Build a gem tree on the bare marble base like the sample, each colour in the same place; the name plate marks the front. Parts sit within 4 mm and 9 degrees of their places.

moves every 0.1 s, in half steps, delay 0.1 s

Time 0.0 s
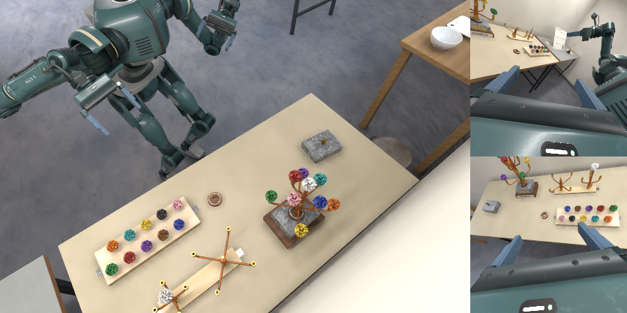C558 R414656381561565455439502421110e314654400 L474665485467517407409468527110e466722560

hold
B502501499
B506505496
B513511491
B520516486
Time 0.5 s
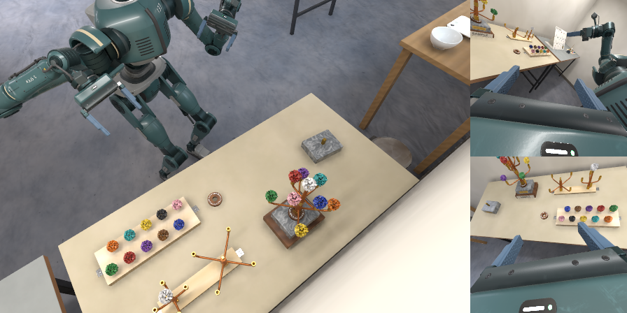C558 R415656381560565454438503422110e316654402 L476665484466517408409468528110e470722560

B526521483
B531525479
B536528476
B540531473
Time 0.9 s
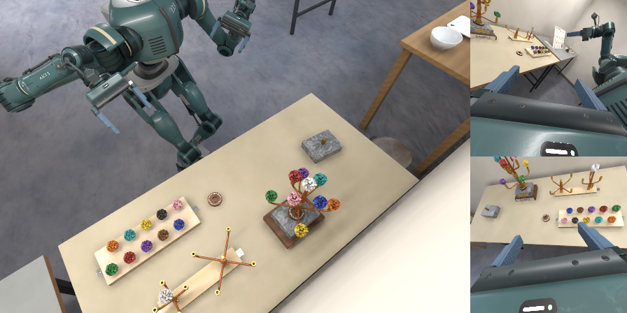C558 R424656382557565450433503426110e326654408 L491665481460517410411468533110e490722557

B543533472
B545535470
B546535469
B546535469
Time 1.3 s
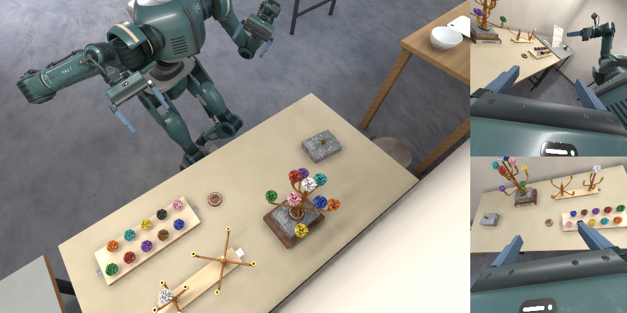C558 R437656382553565446427502432110e341654417 L513665474452517414415468541110e518722550

B545535470
B543533471
B540531473
B536528476
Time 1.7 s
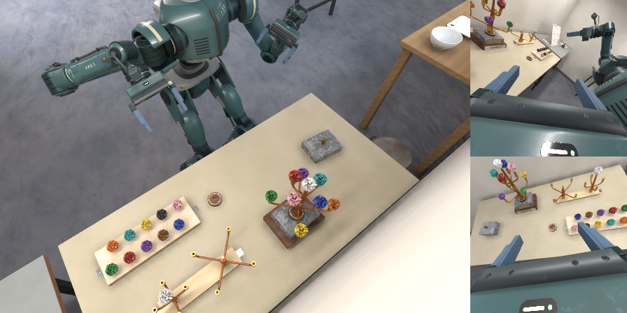C558 R450656380547565441421502439110e357654424 L533665466445517418419468548110e545722541

B531525479
B526521483
B520516486
B514511490
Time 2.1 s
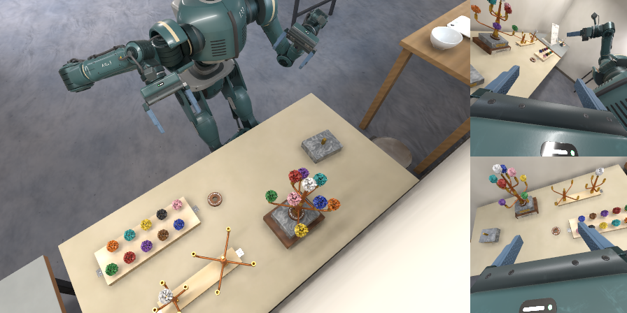C558 R458656379544566439418502443110e367654427 L546666460440517422421467553110e561722534

B508506495
hold
hold
hold
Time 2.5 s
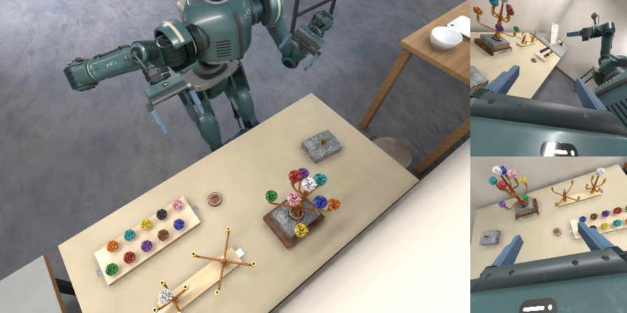C558 R459656378544566438417502444110e369654428 L548665459440517422422468553110e564722533

hold
hold
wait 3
R501498496500502498500
R502494489497504496500
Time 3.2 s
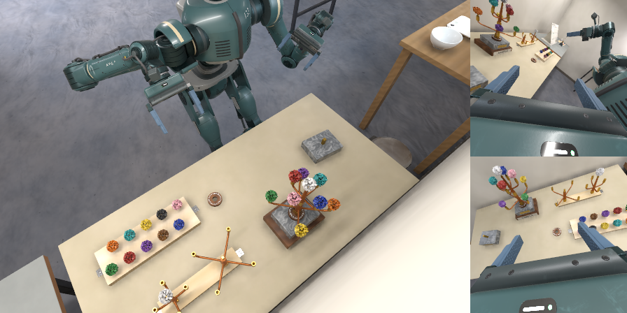C558 R459656378544565438417503444110e369654428 L548665459440517422422468553110e564722533

R503490483495506495500
R502484475493508493500e498490502
R503478469490512490500e498484502
R506474464487514486500e502484498
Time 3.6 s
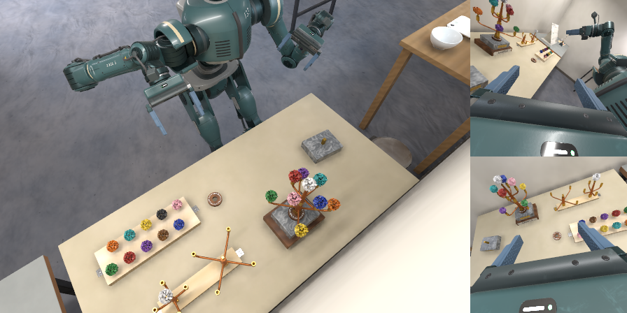C558 R459654374543561433414504448110e369652427 L548665459440517422422468553110e564722533

R509468460483514485500e503486493
R510464456483512483500e503486493
R512460455480512479500e505480495
R514456453478510478500e505480495
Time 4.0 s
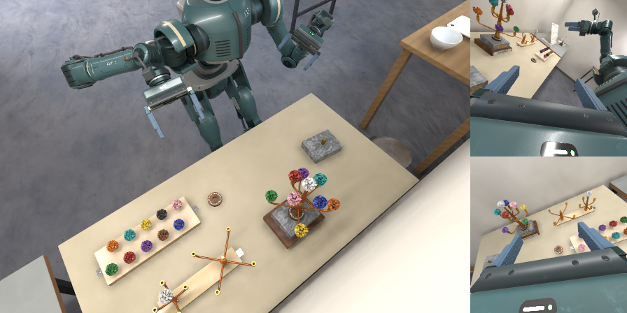C558 R461647365543547423411509456110e370648426 L548666459440517422422468553110e564722533

R519452456476508478500e506480491
R525448459475504476500e512480486
R530448462475500474500e512480486
R535450467473496476500e512478486
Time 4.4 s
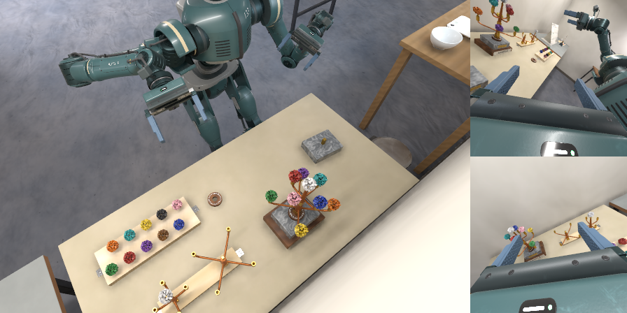C558 R466636355545524414411517458110e372644423 L548666459440517422422468553110e564722533

R541452477473490476500e515482483
R548458485476484478500e513484483
R554466493476480482500e515484481
R559476500479476485500e517486479
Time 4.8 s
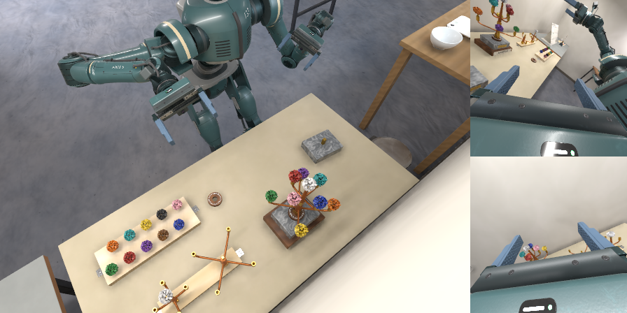C558 R475626351554500416418523447110e375640419 L548665459440517422422468553110e564722533

R564488507483470487500e515490479
R566502515486466492500e517492479
R565520521489464498500e517496479
R563534525494464503500e519496478
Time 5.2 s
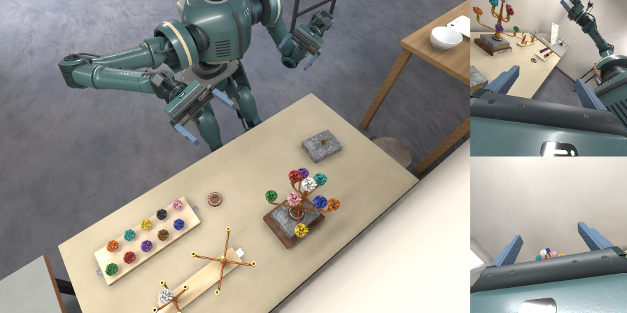C558 R489625352571486431434521427110e379638414 L548665459440517422422468553110e564722533

R560550528499462508500e519502478
R554566529502464514500e517506479
R546580528507466517500e517508479
R537592528510470523500e515508481
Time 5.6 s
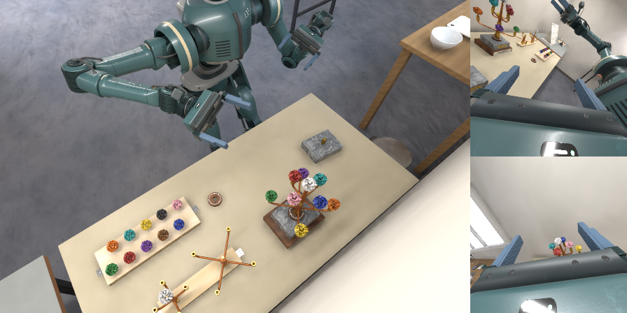C558 R502637358588492453455517412110e383639409 L548665459440517422422468553110e564722533

R527600526511474528500e513510483
R518606521513476530500e511512484
R507610515514480532500e510512486
R496614511514488534500e510512488
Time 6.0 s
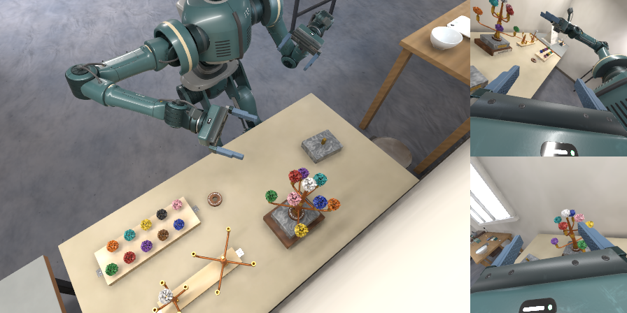C558 R507659363595515472469518407110e386642405 L548665459440517422422468553110e564722533

R487614506515492536500e506510491
R478610502515496536500e508512490
R473602499512498534500e508512490
R469594495510502533500e505510493
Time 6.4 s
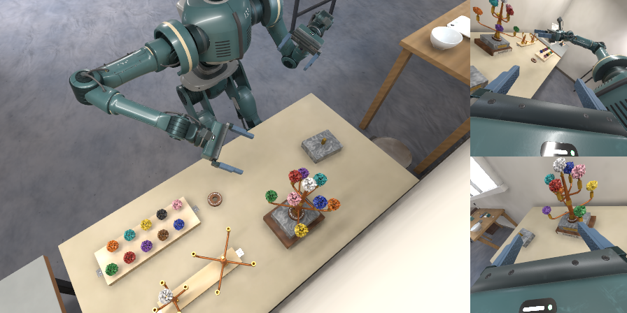C558 R504683365589541480469521407110e387645403 L548665459440517422422468553110e564722533

R464588494510504531500e503510495
R464578490507506527500e505510495
R464568490507506525500e505506495
R466556492504506524500e502506498
